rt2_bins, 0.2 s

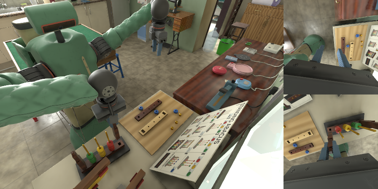R 599 -167 204, 0 0 -100, -32 -95 0, 13. L 526 281 311, 0 0 -100, 86 -51 0, 44. Camera 876 -355 675, -41 58 -70, 81 58 0

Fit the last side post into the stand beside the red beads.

0 134 126 117 128 130 126 255 128 128 128 128 128 128 153
